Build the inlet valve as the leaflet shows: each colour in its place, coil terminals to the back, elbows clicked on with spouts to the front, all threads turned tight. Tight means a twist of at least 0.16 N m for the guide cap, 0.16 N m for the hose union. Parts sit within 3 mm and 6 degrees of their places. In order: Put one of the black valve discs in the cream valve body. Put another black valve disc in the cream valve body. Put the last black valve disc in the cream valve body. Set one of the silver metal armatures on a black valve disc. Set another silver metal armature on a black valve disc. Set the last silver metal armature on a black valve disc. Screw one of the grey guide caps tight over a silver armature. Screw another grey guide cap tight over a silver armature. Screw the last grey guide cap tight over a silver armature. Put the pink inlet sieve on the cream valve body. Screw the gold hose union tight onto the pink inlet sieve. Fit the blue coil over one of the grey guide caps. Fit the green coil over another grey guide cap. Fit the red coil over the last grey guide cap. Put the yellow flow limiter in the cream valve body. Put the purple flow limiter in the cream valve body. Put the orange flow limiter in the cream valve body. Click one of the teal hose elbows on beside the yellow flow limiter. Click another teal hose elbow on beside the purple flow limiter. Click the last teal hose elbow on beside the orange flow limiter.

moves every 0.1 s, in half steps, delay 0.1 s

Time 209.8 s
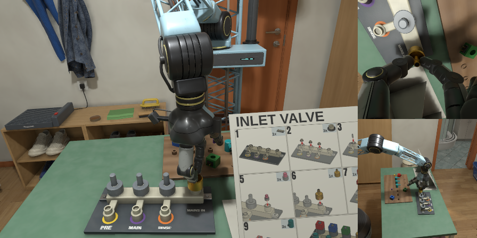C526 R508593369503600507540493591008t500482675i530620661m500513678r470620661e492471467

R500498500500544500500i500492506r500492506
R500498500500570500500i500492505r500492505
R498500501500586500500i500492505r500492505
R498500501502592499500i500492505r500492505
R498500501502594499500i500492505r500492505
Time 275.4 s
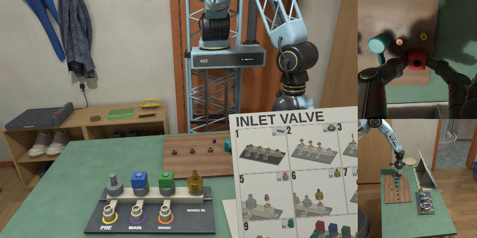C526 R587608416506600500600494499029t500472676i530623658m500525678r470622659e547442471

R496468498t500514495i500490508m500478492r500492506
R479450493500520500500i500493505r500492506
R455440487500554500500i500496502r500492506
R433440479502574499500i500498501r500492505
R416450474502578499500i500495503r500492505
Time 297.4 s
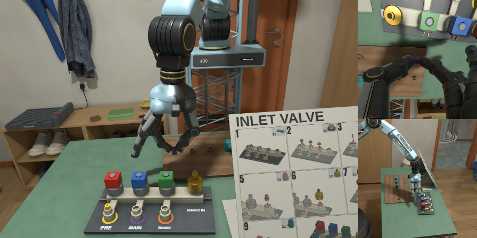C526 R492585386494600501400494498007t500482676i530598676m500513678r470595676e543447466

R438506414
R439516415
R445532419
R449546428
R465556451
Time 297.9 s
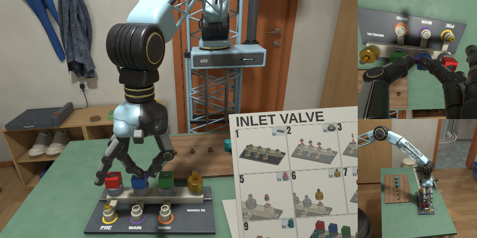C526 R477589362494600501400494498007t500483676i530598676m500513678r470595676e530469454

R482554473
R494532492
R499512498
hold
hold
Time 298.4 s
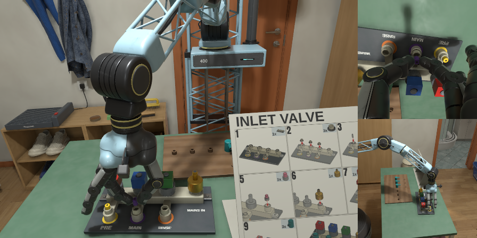C526 R471599355494600501400494498007t500483676i530598676m500513678r470595676e525483449

R500506500
R500514500
R500518500
R500518500
R500514500
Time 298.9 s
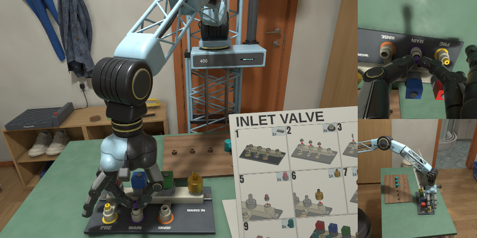C526 R471601355494600500400494498007t500483676i530598676m500513678r470595676e524484449

R500512500
R500508500
hold
hold
Rt500504499m500493498
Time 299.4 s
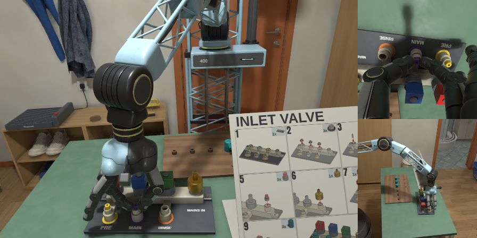C526 R471604355493600500400493498007t500483676i530598676m500513678r470595676e524486449

Rt500501499m500498499
Rt500499500m500501500
hold
Rt500499500m500501500
Rt500499500m500501500
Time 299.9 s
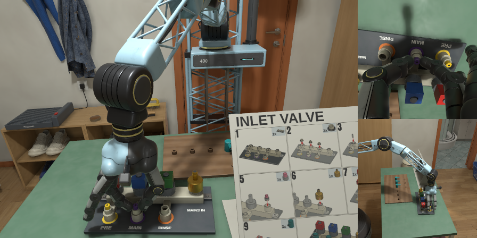C526 R471604355494600500400494498010t500482676i530598676m500515678r470595676e524486449

Rt500496500m500503500
Rt500494500i500509495m500507500r500510495
Rt500493500i500516491m500507500r500519489
Rt500497500i500520487m500504500r500520488
R500494500t500500501i500517488m500501500r500518488
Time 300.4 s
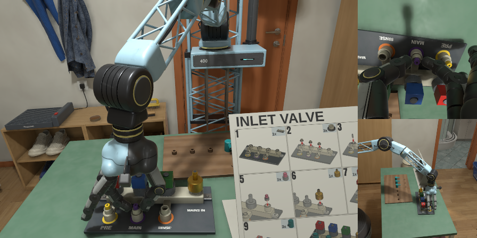C526 R471604355494600500400494498021t500476676i530605671m500520678r470603672e524486449

R501472502t500502500i500510492r500511492
R506448508500498500500i500509492r500508494
R520430525500482500500i500505496r500505496
R536426543500466500500i500504496
R551436559500458500500
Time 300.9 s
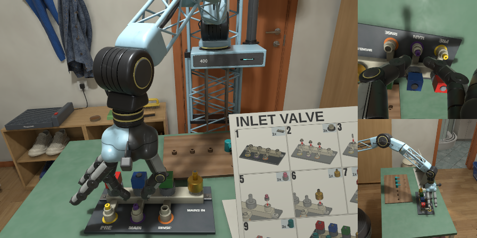C526 R473595357493600499401493492022t500477676i530622660m500522678r470624658e526477452

R561452572501456502500i500502498
R568468579503456500500
R572476580502460499500
R575486581502464499500e533424553
R578492578503464500500
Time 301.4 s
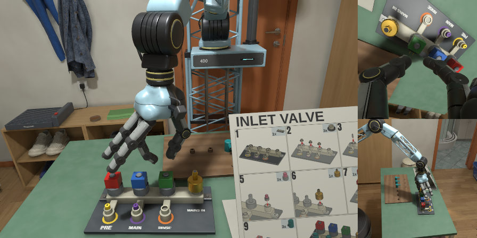C526 R490583376494600496411493454022t500477676i530625657m500522678r470625657e535449466

R582498573503466500500
R582500570502468499500
R584502569502468499500
R589506565502468499500
R592510560502468499500
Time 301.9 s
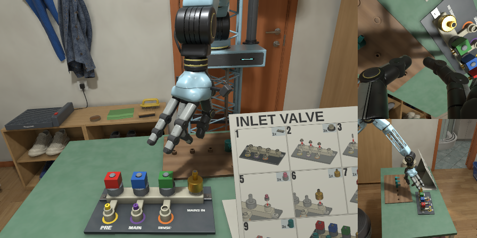C526 R512582396495600494431493428022t500477676i530625657m500522678r470625657e543433480

R594512556502470499500
R594512553503470500500
R598514548503468500500
R599516542502466499500
R600518541502466499500
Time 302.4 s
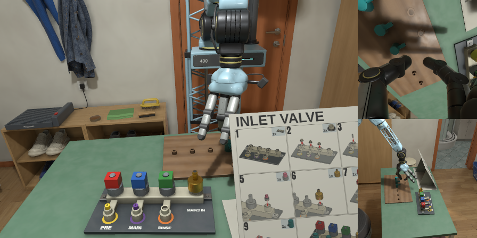C526 R537585411497600494455493411022t500477676i530625657m500522678r470625657e551425488

R601520538500464500500
R601522536500462500500
R600524534502458499500
R596526529500454497500
R582526525500452497500
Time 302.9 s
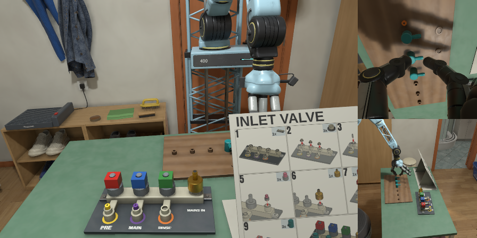C526 R564591422499600493489493401022t500477676i530625657m500522678r470625657e560425490

R560524519500456500500
R533516510500472500500
R512506503
hold
hold
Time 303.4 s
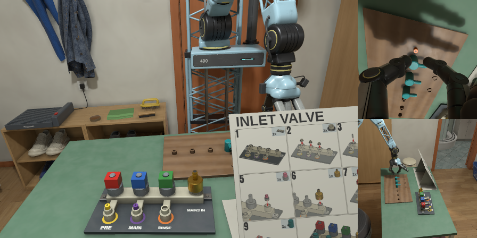C526 R578596426501600493520493402022t500477676i530625657m500522678r470625657e563427488

R500520500
R500540500
R499552498
R499550498
R498542501
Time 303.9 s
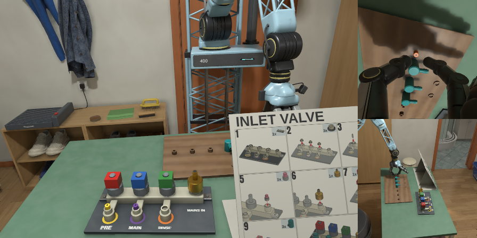C526 R578603426501600494520494402022t500477676i530625657m500522678r470625657e564431483

R500528500
R501514502
hold
hold
hold
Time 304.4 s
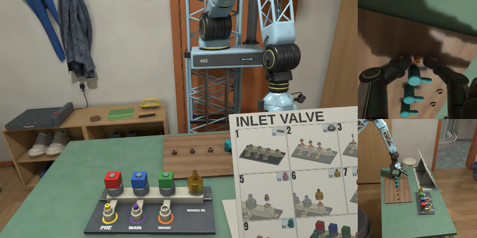C526 R578609426501600494520493402021t500477676i530625657m500522678r470625657e565435478

Rt500503500m500496500
Rt500504500m500495500
Rt500504500m500495500
Rt500504500m500495500
Rt500504500m500495500
Rt500504500m500495500
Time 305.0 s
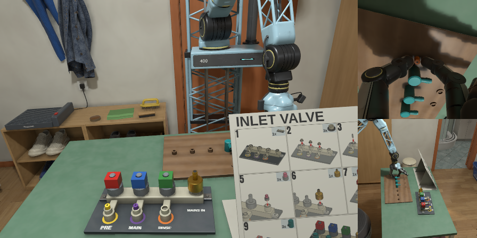C526 R578609426501600494520493402012t500481676i530625657m500516678r470625657e565435478

Rt500501500m500498499
Rt500503499i500497503m500494497r500498501
Rt500505498i500493506m500491496r500493506
Ri500493506r500493506
R499488498t500506498i500492506m500491497r500492506
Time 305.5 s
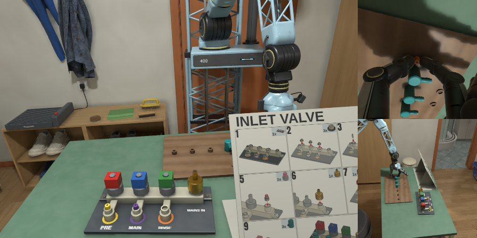C526 R578609426501600494519493402008t500483676i530621661m500514678r470621660e565435478

R499466498i500492506r500492506
R490444497500494500500i500492506r500492506
R474428492500484500500t500505498i500492505r500492505
R451428482500476500500i500492505r500492505
R428436475500470500500i500492505r500493504
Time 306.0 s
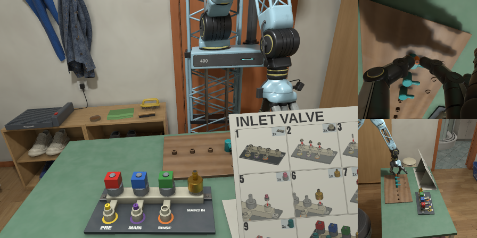C526 R575597424502600493527493404008t500483676i530609669m500514678r470608670e560428485

R416448469502466499500i500492505r500492504
R406456464502466499500
R403464459500468500500r500494503
R403472456500472500500r500494502
R403478454500474500500
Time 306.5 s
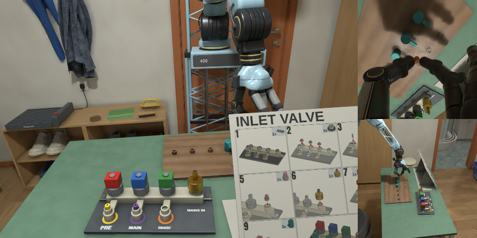C526 R551584415504600494555493417008t500483676i530600675m500514678r470599675e539424490

R402482449500472500500
R405486442500472500500
R408490437500474500500
R413494433500476500500
R415498429500474500500
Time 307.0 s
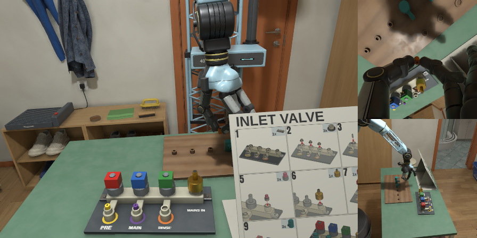C526 R526580400506600496574493433008t500483676i530600675m500514678r470594676e520430487

R420502426498474501500
R423506420498474501500
R429510418497472500500
R432516416497472500500
R434522415498470501500
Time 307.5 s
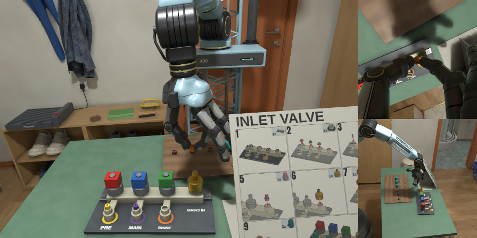C526 R505581379507600498589492455008t500483676i530600675m500514678r470594676e505445478

R440528413498468501500
R448540419498466501500
R453550430498464501500
R467554447497468500500
R480556468496478501500
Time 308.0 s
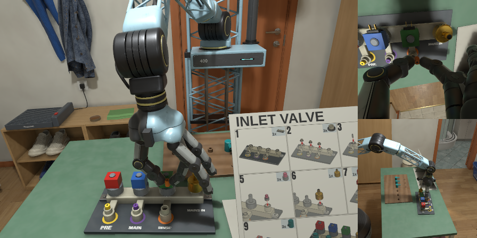C526 R490591358508600501599492485008t500483676i530600675m500514678r470594676e497472464

R491544485497486502500
R499520493
hold
hold
hold
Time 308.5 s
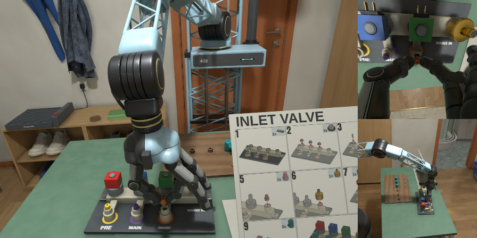C526 R488599354507600500600493494008t500483676i530600675m500514678r470594676e496482459

hold
R501508502
R503516500
R503520500
R500518500
